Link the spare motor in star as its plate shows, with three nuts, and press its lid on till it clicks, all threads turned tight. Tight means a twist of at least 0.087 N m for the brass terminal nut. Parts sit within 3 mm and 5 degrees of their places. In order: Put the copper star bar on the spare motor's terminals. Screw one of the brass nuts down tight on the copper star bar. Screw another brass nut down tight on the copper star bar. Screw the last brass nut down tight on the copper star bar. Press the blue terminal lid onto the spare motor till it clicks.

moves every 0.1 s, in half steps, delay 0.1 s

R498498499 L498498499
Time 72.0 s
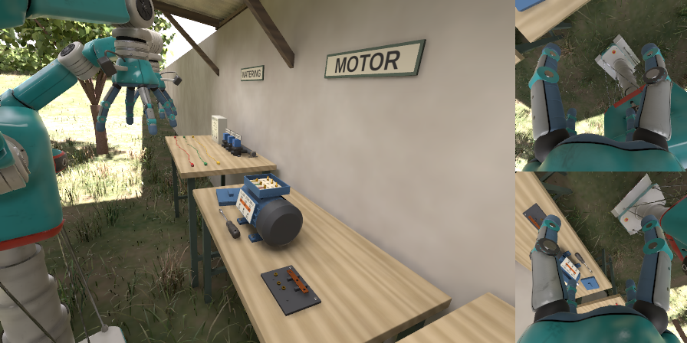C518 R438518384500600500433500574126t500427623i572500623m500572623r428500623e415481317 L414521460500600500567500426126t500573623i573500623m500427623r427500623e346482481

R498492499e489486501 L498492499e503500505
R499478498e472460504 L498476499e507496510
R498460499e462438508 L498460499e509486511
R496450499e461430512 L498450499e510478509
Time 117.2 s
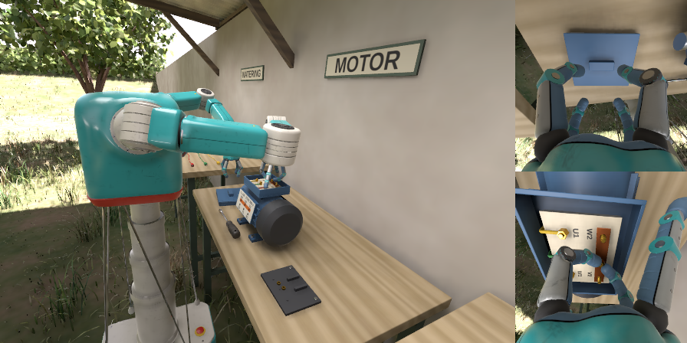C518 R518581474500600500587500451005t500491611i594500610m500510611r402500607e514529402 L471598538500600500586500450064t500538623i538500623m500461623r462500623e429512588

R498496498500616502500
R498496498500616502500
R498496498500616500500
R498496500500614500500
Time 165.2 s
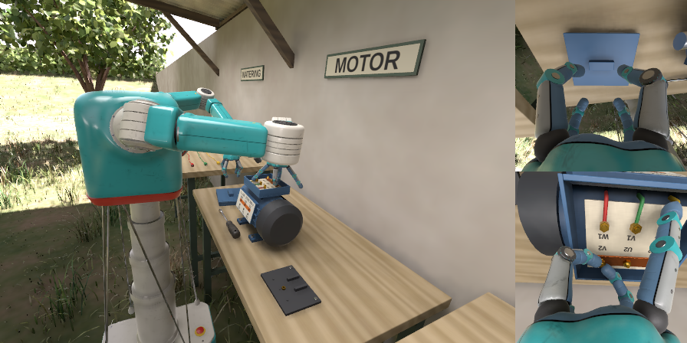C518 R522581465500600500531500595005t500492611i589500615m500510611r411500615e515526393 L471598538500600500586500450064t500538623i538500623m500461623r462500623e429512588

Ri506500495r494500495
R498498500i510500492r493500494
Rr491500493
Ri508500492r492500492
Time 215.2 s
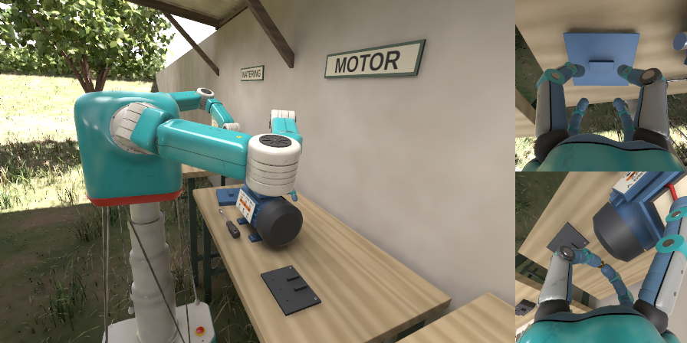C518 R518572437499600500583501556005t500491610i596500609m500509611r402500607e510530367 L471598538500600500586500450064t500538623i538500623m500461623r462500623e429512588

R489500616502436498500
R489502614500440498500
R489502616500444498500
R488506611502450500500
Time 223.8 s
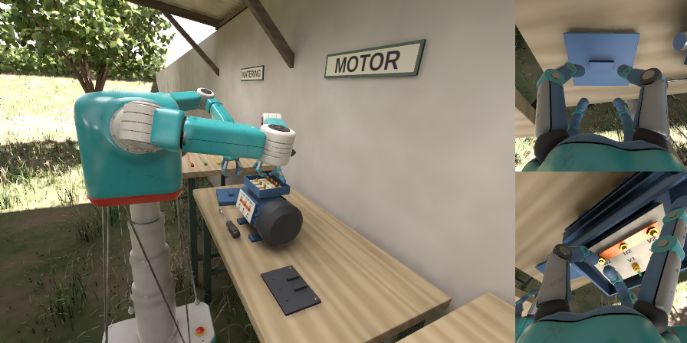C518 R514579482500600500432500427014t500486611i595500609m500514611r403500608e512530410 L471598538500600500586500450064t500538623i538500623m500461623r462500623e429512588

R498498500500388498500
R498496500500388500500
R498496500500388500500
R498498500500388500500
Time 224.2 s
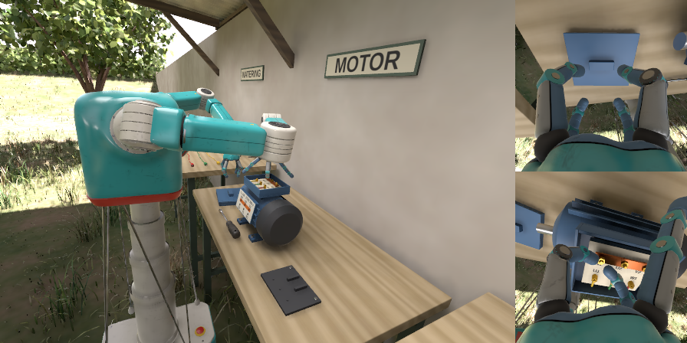C518 R514579482500600500510500400014t500486611i595500610m500514611r404500608e513528410 L471598538500600500586500450064t500538623i538500623m500461623r462500623e429512588

R498498500500386500500
R498498498502388500500
R498498498502388500500
R498496500500388498500
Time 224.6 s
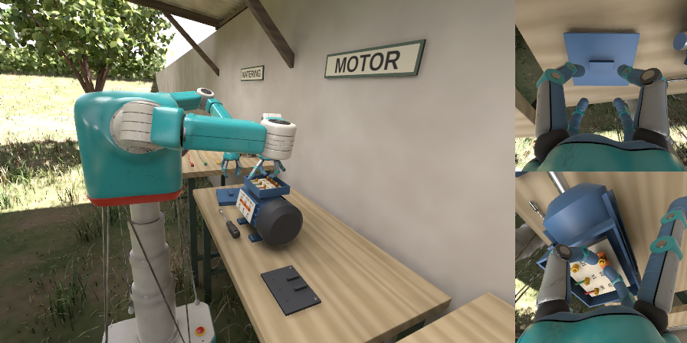C518 R514579482500600500581500441014t500486611i595500610m500514611r404500608e513527409 L471598538500600500586500450064t500538623i538500623m500461623r462500623e429512588

R498496500500388498500
R498496500500388500500
R498498498500388500500
R498498500500386500500
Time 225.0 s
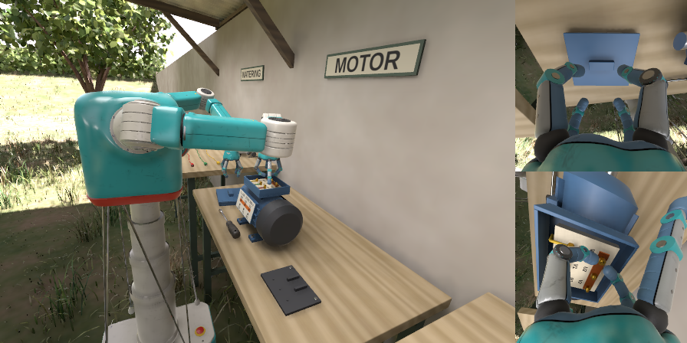C518 R514579482500600500598500522014t500486611i595500610m500514611r404500608e513525409 L471598538500600500586500450064t500538623i538500623m500461623r462500623e429512588

R498500500500388500500
R498502500500388500500
R498504500500394500500
R500502500502434500500
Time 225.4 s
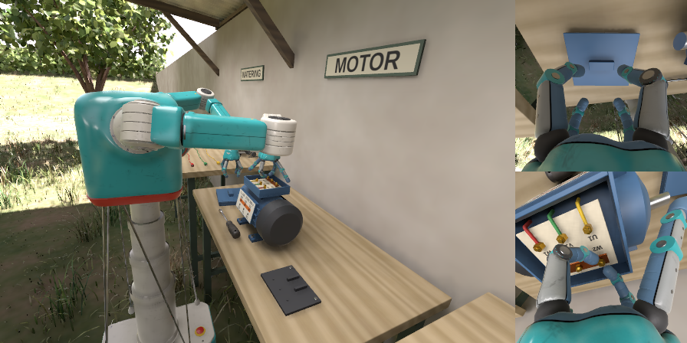C518 R514580482500600500549500587014t500486611i595500610m500514611r404500608e513525410 L471598538500600500586500450064t500538623i538500623m500461623r462500623e429512588

hold
R498498498
hold
Rt500504500m500496500
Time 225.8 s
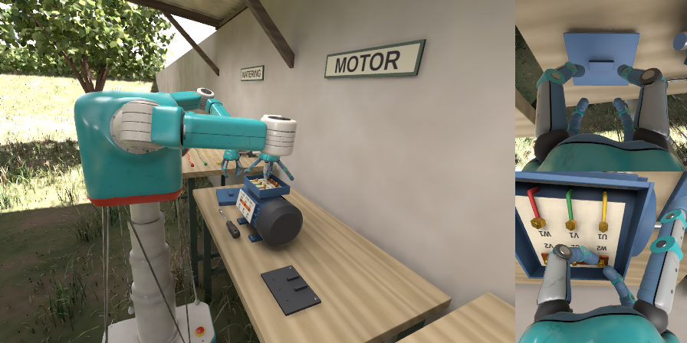C518 R514580482499600500531500595014t500486611i595500610m500514611r404500608e513525409 L471598538500600500586500450064t500538623i538500623m500461623r462500623e429512588

Rt500505500m500495500
Rt500505500m500495500
Rt500505500m500499500
Rt500503497i501500499m500494496r501500501
Rt500510492i499500501m500484487r504500503
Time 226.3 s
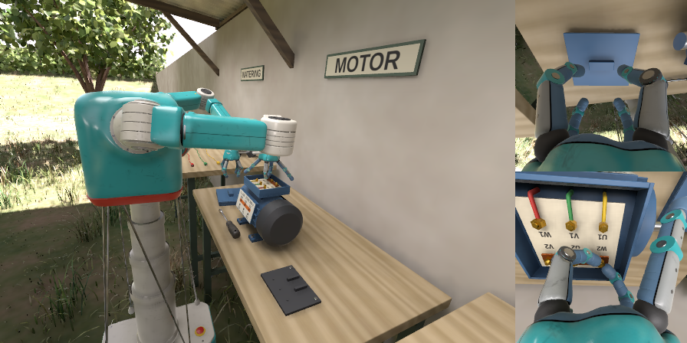C518 R514580482499600500531500595005t500492611i594500610m500510611r404500609e513525409 L471598538500600500586500450064t500538623i538500623m500461623r462500623e429512588

Rt500515485i497500503m500476477r505500504
Rt500516485i494500504m500475475r505500504
Ri494500505m500474474r505500504
Rt500517484i495500504r505500504
Ri494500504r505500504
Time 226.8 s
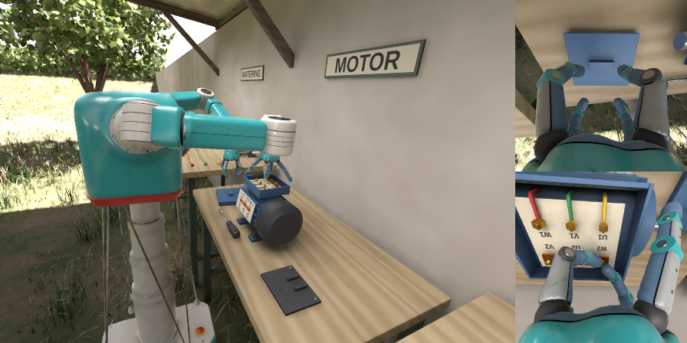C518 R514580482499600500531500595005t500492611i589500615m500510611r410500614e513525409 L471598538500600500586500450064t500538623i538500623m500461623r462500623e429512588

Ri495500503m500474473r506500504
hold
Ri508500494r494500495
Ri512500491r488500490
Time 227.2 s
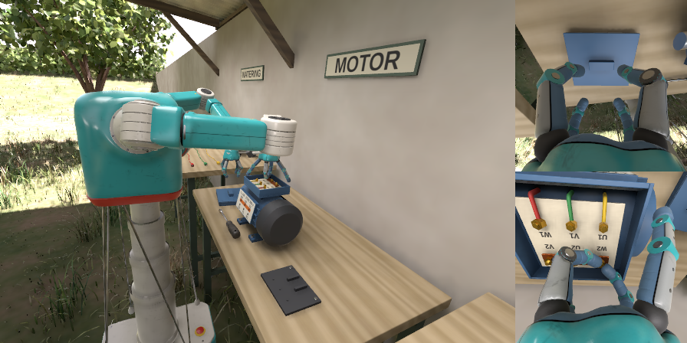C518 R514580482499600500531500595005t500492611i585500617m500510611r415500617e513525409 L471598538500600500586500450064t500538623i538500623m500461623r462500623e429512588

Ri511500491r487500490
Ri508500492
Ri505500495
hold
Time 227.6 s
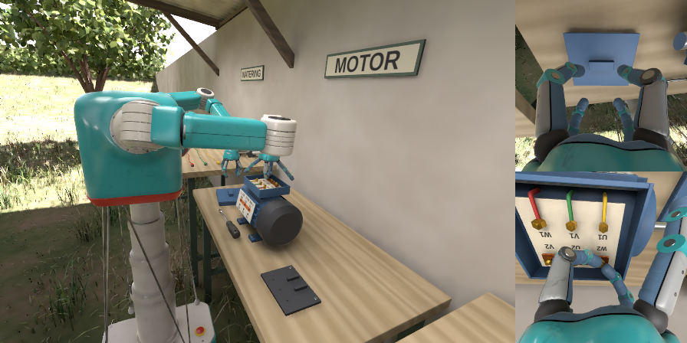C518 R514580482499600500531500595005t500492611i597500607m500510611r402500606e513525409 L471598538500600500586500450064t500538623i538500623m500461623r462500623e429512588

Rr500500499
hold
hold
hold
R498498500498548500500e498510500
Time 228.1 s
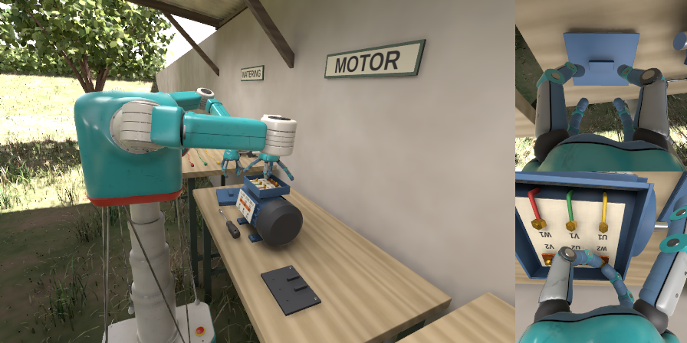C518 R514580482499600500531500595005t500492611i597500607m500510611r404500608e513525409 L471598538500600500586500450064t500538623i538500623m500461623r462500623e429512588

R498498500498596500500
R498498500500614500500
R498498500500614500500
R498498498500616500500
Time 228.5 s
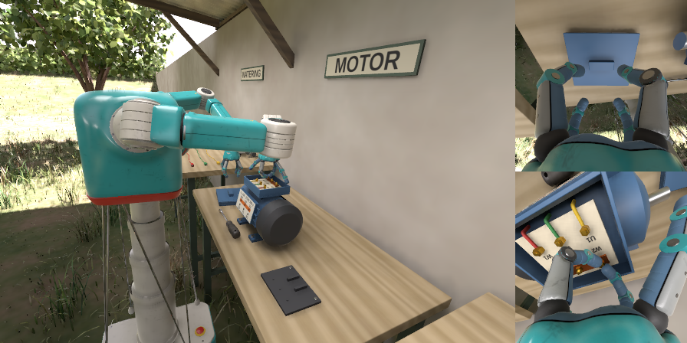C518 R514580482500600500589500545005t500492611i597500607m500510611r404500608e513527409 L471598538500600500586500450064t500538623i538500623m500461623r462500623e429512588

R498498498500616500500
R498498498500616500500
R499498496500616500500
R499498496500616502500
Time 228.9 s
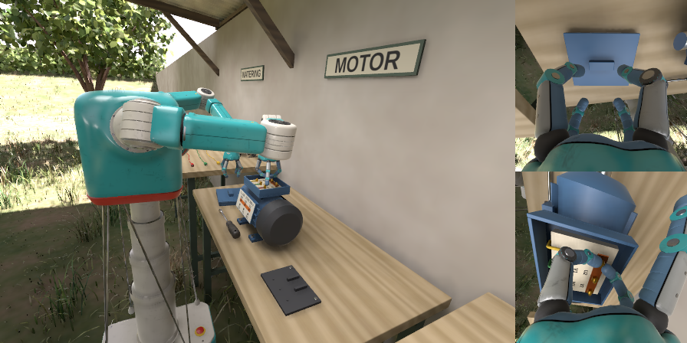C518 R514580482500600501596500471005t500492611i597500607m500510611r404500608e513528409 L471598538500600500586500450064t500538623i538500623m500461623r462500623e429512588

R499498496500616502500
R497498495498616500500
R497498495498616500500
R497498495500616502500
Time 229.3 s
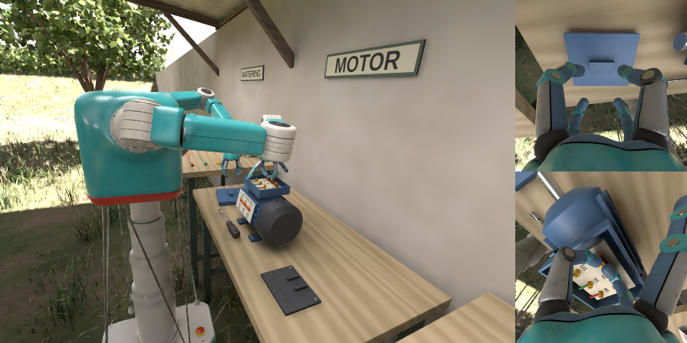C518 R515580482501600500539500408005t500492611i597500607m500510611r404500608e512529410 L471598538500600500586500450064t500538623i538500623m500461623r462500623e429512588

R497498495500616502500e498518498
R494498497500616500500
R494498497498616500500
R494498497500614502500
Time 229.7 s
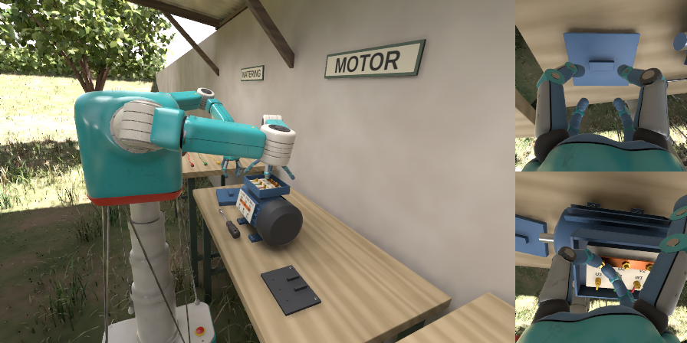C518 R515581482501600500445500417004t500492611i597500607m500510612r404500608e512532410 L471598538500600500586500450064t500538623i538500623m500461623r462500623e429512588

R494498497500614502500
R494498499500616500500
R494498499500616500500
R494498499500616500500
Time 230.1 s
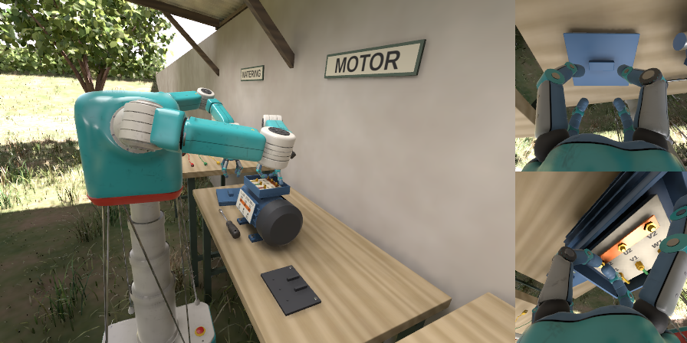C518 R515581482500600500403500478004t500492611i597500607m500510612r404500608e512534410 L471598538500600500586500450064t500538623i538500623m500461623r462500623e429512588

R494498499500614502500
R496498501500602502500
R496498501500586500500
R496498501500562500500
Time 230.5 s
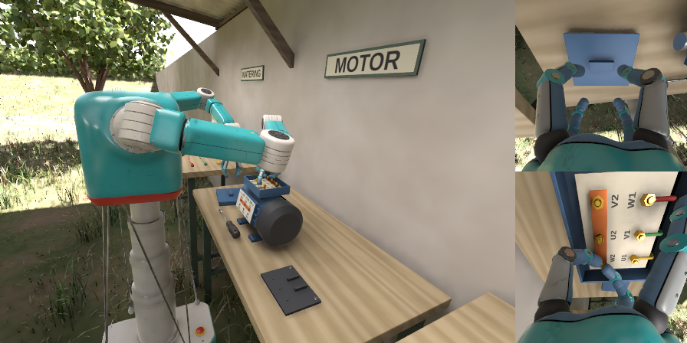C518 R515581482500600499416500555004t500492611i598500607m500510612r404500608e511536410 L471598538500600500586500450064t500538623i538500623m500461623r462500623e429512588

R496498501500540500500
R496498501502520500500
hold
hold
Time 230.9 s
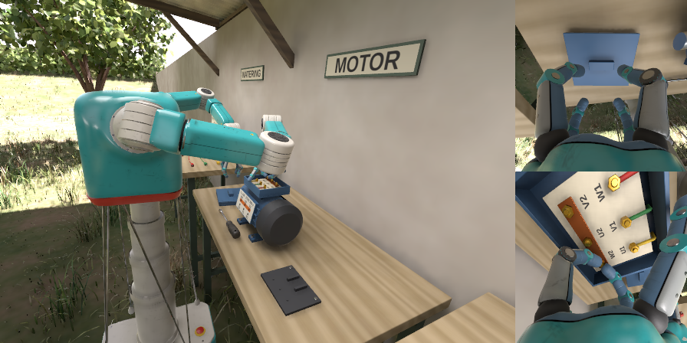C518 R515581482500600500433500575004t500492611i598500607m500510612r405500608e511536410 L471598538500600500586500450064t500538623i538500623m500461623r462500623e429512588

Rt500514488m500479480r498500498
R498496502500496500500t500505496m500492494r499500499
R498494502500482500500t500499500i499500500m500501500r499500500
R498490502500462500500t500498500i499500500m500502500r499500500
R498490500500430500500t500496499i501500500m500504500r501500500
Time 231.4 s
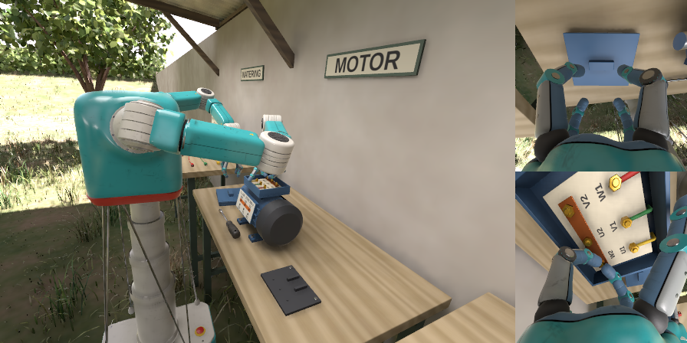C518 R515580482500600500424500565006t500491612i595500609m500510611r403500608e511535410 L471598538500600500586500450064t500538623i538500623m500461623r462500623e429512588

R498494500500402500500i503500498m500504500r501500500
R498496500500390500500t500496500i502500499m500503500r501500500e502494502
R498496500500388498500i499500501r499500500
R498496500500388498500i500500499r500500501
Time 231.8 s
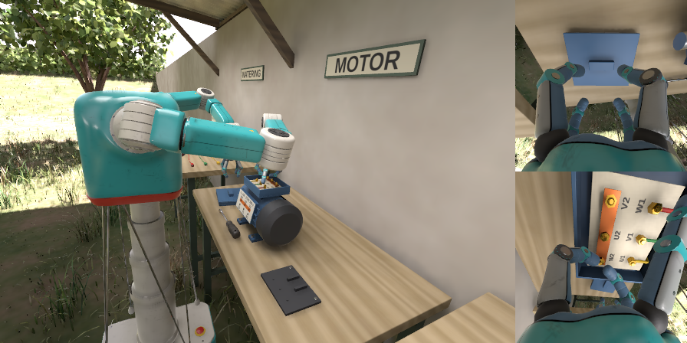C518 R514580482500600499400500502013t500487611i597500608m500514611r405500609e512533410 L471598538500600500586500450064t500538623i538500623m500461623r462500623e429512588

R498496498500388500500i501500499r500500501
R498498498500388500500r501500500
R498498500502388500500i501500499
R498498500500388500500
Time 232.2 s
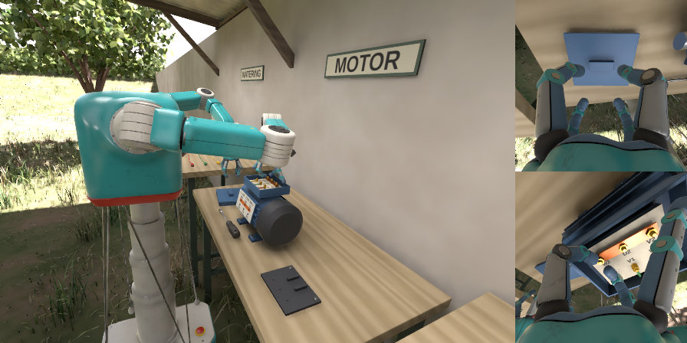C518 R514579482500600500440500420015t500486611i596500609m500514611r405500610e512531410 L471598538500600500586500450064t500538623i538500623m500461623r462500623e429512588

R498498498500388500500
R498496500502388500500i502500498r498500498
R498496500502388498500r498500498
R498498500500388498500r498500498
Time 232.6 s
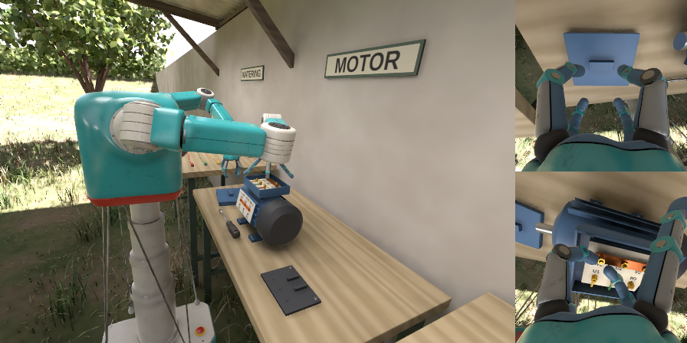C518 R514579482500600500521500402015t500486611i595500610m500514611r408500612e513529409 L471598538500600500586500450064t500538623i538500623m500461623r462500623e429512588

R498498500500388500500r498500498
R498498500500388500500r498500498
R498498498500388500500
R498496498500388500500
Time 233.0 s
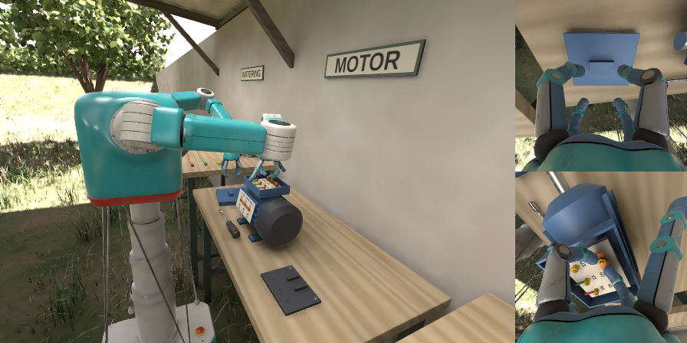C518 R514580482500600500587500450015t500486611i595500610m500514611r410500613e513527409 L471598538500600500586500450064t500538623i538500623m500461623r462500623e429512588

R498496500500388500500
R498496500502388498500
R498498500502388500500
R498498498500388500500
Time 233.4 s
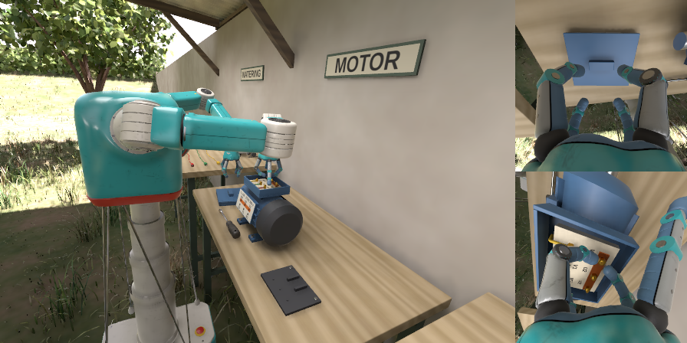C518 R514579482500600501598500522015t500486611i595500610m500514611r410500614e513526409 L471598538500600500586500450064t500538623i538500623m500461623r462500623e429512588

R498500500500388498500
R498502500500388498500
R498504500500394500500r496500496
R500504500500434500500
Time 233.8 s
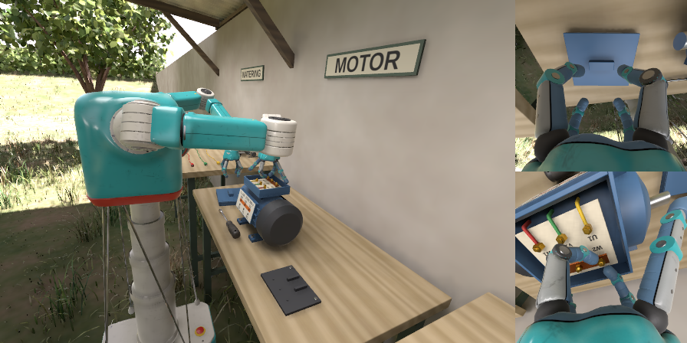C518 R514580482500600500540500591015t500486611i595500610m500514611r410500614e513525409 L471598538500600500586500450064t500538623i538500623m500461623r462500623e429512588

R500500500500476500500
hold
hold
Rt500504500i501500499m500495500r494500495
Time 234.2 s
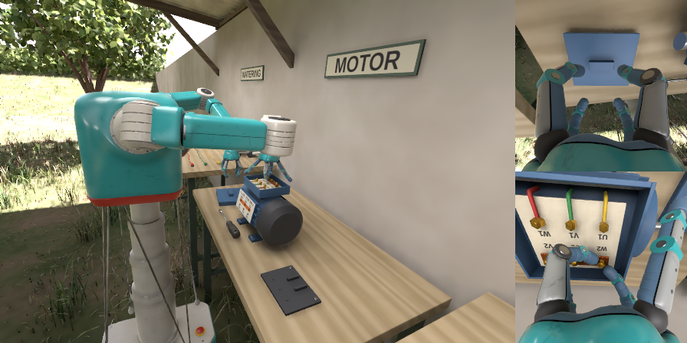C518 R515581482500600500530500595015t500486611i595500610m500514611r410500613e513525410 L471598538500600500586500450064t500538623i538500623m500461623r462500623e429512588

Rt500505500
Rt500505500m500495500
Rt500505500m500494500
Rt500503498m500494496
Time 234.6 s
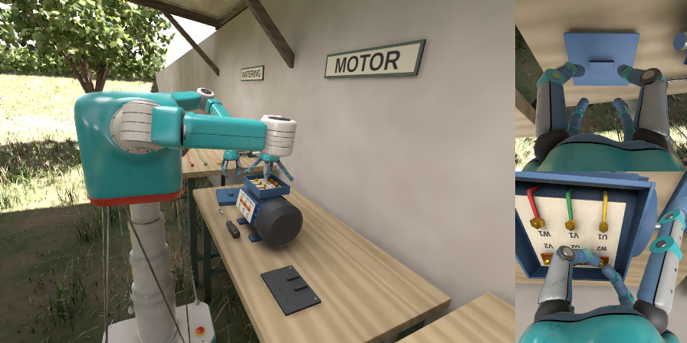C518 R515581482500600500531500595005t500491612i594500610m500510613r404500609e513525410 L471598538500600500586500450064t500538623i538500623m500461623r462500623e429512588

Rt500509492i499500500m500484487r502500501
Rt500515485i497500502m500477475r505500504
Rt500517484i495500504m500475473r505500504
Rt500518484i495500503m500474473r505500504
Ri497500502r505500504
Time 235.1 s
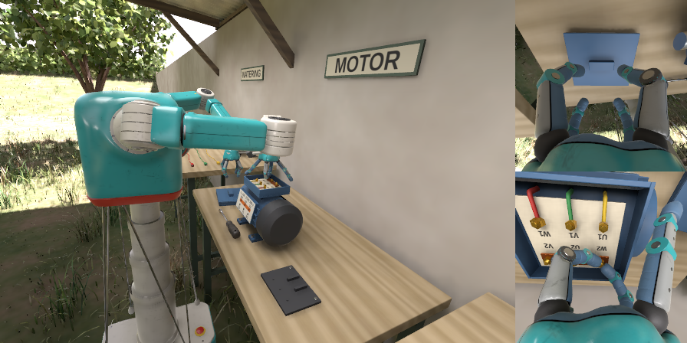C518 R515581482500600500531500595005t500491611i588500615m500510612r408500612e513525410 L471598538500600500586500450064t500538623i538500623m500461623r462500623e429512588

Ri498500501r505500504
Rr506500504
hold
Ri507500495r493500494
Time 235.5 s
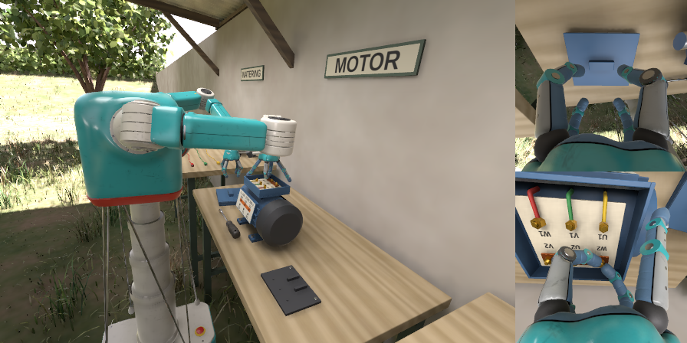C518 R515581482500600500531500595004t500492611i582500620m500510612r415500617e513525410 L471598538500600500586500450064t500538623i538500623m500461623r462500623e429512588

Ri507500496r489500491
Rr488500491
Ri506500495r492500493
Ri507500494
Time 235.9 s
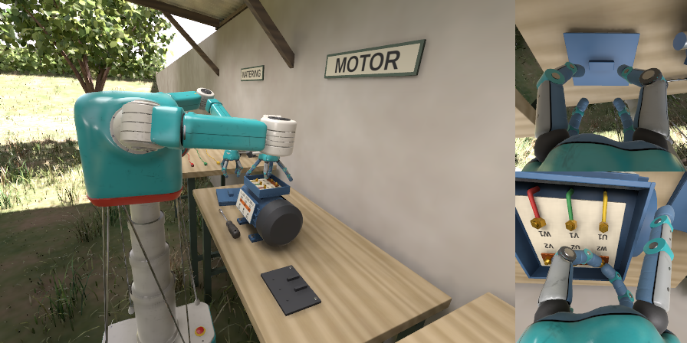C518 R515581482500600500531500595004t500492611i587500616m500510612r404500609e513525410 L471598538500600500586500450064t500538623i538500623m500461623r462500623e429512588

Ri509500493
Ri509500492r496500496
hold
hold
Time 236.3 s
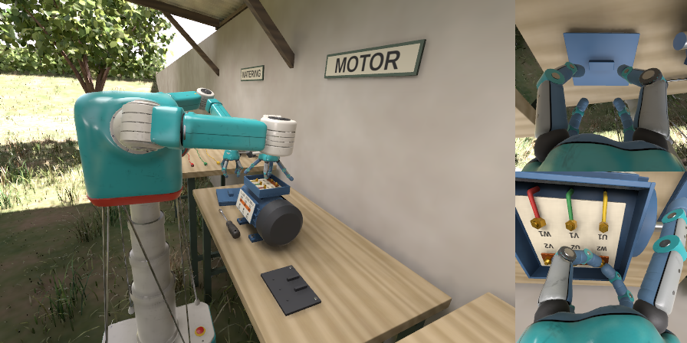C518 R515581482500600500531500595004t500492611i596500608m500510612r404500608e513525410 L471598538500600500586500450064t500538623i538500623m500461623r462500623e429512588

hold
R498498500500550500500e500508502
R498496500500598500500
R498496498500614500500
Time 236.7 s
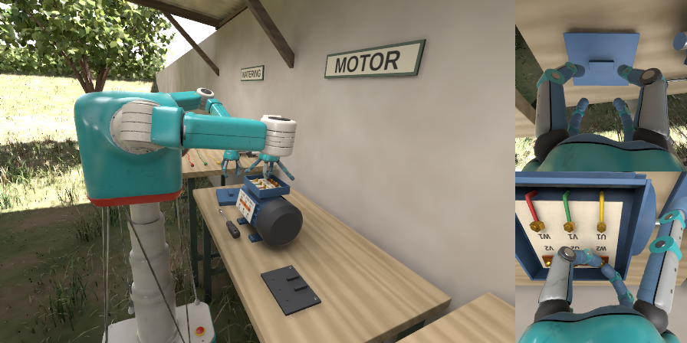C518 R514581482500600500554500584004t500492611i595500610m500510612r400500605e513526410 L471598538500600500586500450064t500538623i538500623m500461623r462500623e429513588

R498498498500614500500
R498498498500616500500
R498498498500616500500
R498498498500616502500e498514498
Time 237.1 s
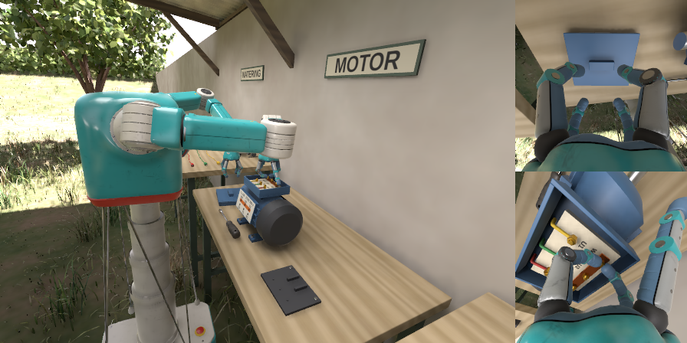C518 R514581482500600500599500514004t500492611i595500610m500510612r400500605e513527409 L471598538500600500586500450064t500538623i538500623m500461623r462500623e429512588

R498498498500616502500
R498498498500616500500
R496498497498616500500
R496498497498616500500
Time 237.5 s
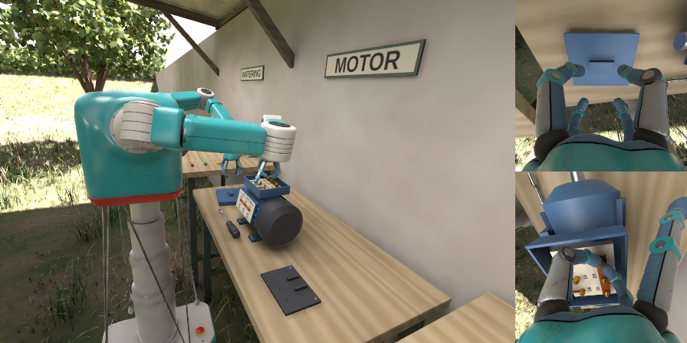C518 R515581482500600500574500433004t500492611i595500610m500510612r400500605e513529410 L471598538500600500586500450064t500538623i538500623m500461623r462500623e429512588

R496498497500614500500
R496498497500614500500
R496498497500616502500
R496498497500616500500
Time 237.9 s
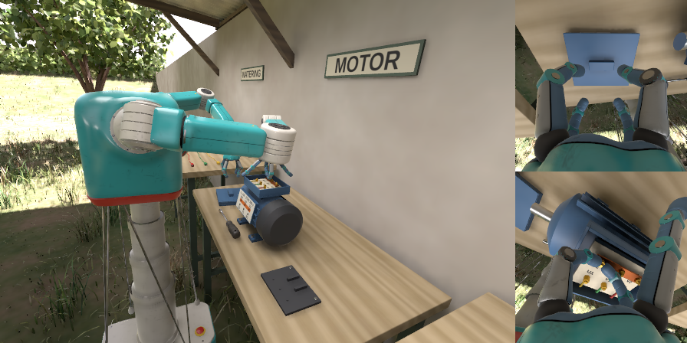C518 R515581482500600500497500400004t500492611i595500610m500510612r400500605e512530410 L471598538500600500586500450064t500538623i538500623m500461623r462500623e429512588

R494498497500616500500e498516500
R494498497500616500500
R496498499500616502500
R496498499500616502500
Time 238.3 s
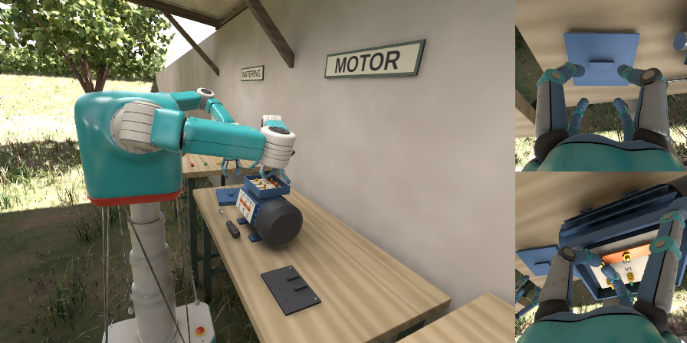C518 R515581482500600500421500439004t500492611i595500610m500510612r400500605e512533410 L471598538500600500586500450064t500538623i538500623m500461623r462500623e429512588

R496498499500614500500
R496498499500614500500
R496498499500614502500
R496498499500602502500
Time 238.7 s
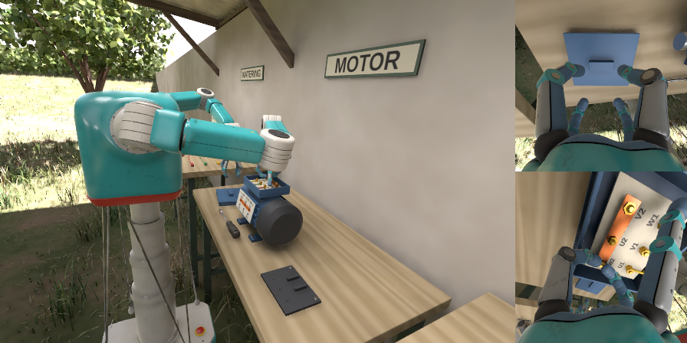C518 R515581482500600500405500531004t500492611i595500610m500510612r400500605e512535410 L471598538500600500586500450064t500538623i538500623m500461623r462500623e429512588

R496498499500586500500e495518503
R496498499500564500500
R496498499500542500500
R498498500500520500500i506500494r501500500
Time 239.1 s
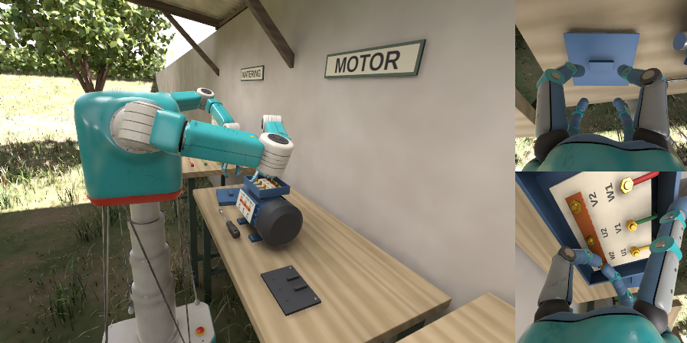C518 R515581482500600500429500571004t500492611i595500610m500510612r400500605e511538410 L471598538500600500586500450064t500538623i538500623m500461623r462500623e429512588

R498498500500506500500
Rr500500499
Rr497500497
Rt500514488i501500498m500478480r497500497
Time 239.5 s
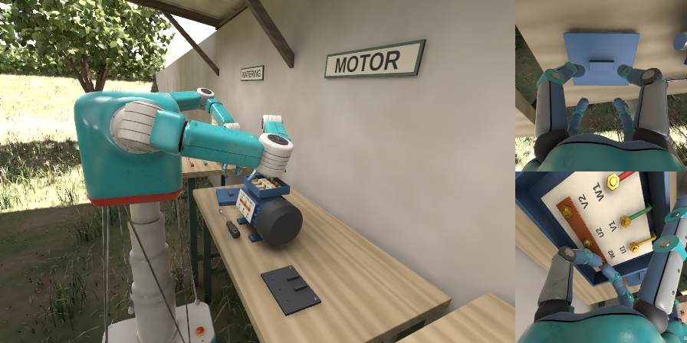C518 R515581482500600500433500575004t500492611i599500606m500510612r403500608e511538410 L471598538500600500586500450064t500538623i538500623m500461623r462500623e429512588

R498496500t500505496i500500501m500491494r499500499
R498496500500496500500t500499500i499500501m500501500r501500501
R498492500500484500500t500498500m500502500
R498490500500464500500t500496500m500504500
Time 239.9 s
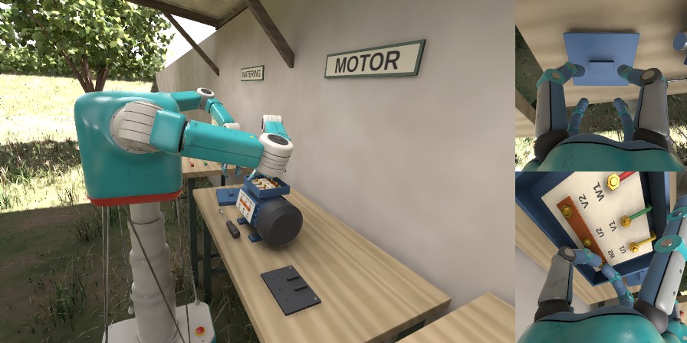C518 R514580482499600500429500571006t500491612i598500607m500510612r403500608e511537410 L471598538500600500586500450064t500538623i538500623m500461623r462500623e429512588

R498492500500430498500t500495500m500505500
R498494500500402498500i499500501
R498496500500392500500m500502500
R498498498500390500500r501500500
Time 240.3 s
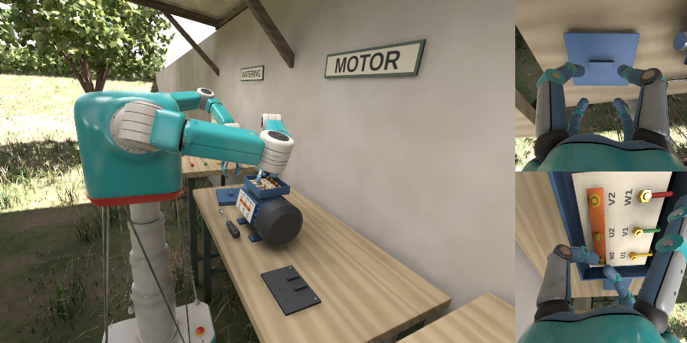C518 R514580482500600500403500523014t500486612i598500607m500514612r403500608e512534410 L471598538500600500586500450064t500538623i538500623m500461623r462500623e429512588

R498498498500388500500i499500501m500500499
R498496500502388500500
R498496500502388500500r497500498
R498496500500388498500r497500497
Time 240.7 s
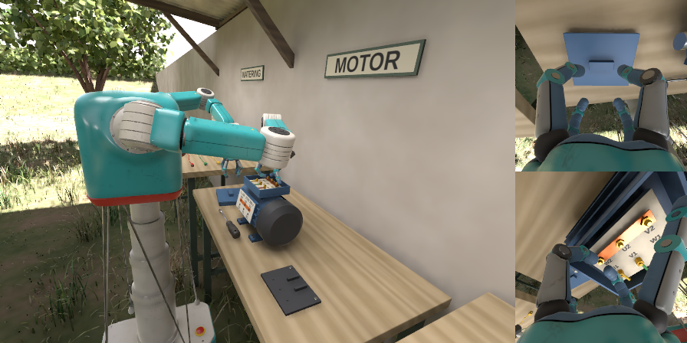C518 R514580482500600500424500435015t500486611i597500608m500514611r407500611e512532410 L471598538500600500586500450064t500538623i538500623m500461623r462500623e429512588

R498498500500388498500
R498498500500388500500r499500499
R500496498500386500500
R500496498500386500500
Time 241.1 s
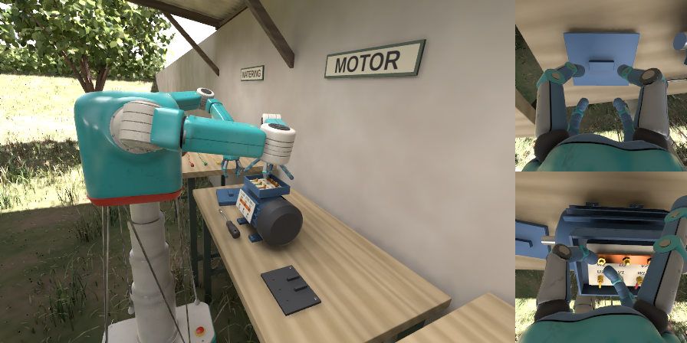C518 R514580482500600500488500401015t500486611i597500608m500514611r404500608e512529410 L471598538500600500586500450064t500538623i538500623m500461623r462500623e429512588

R498498500502388500500e500500498
R498498500502388500500
R498498500500388498500
R498496500500388498500
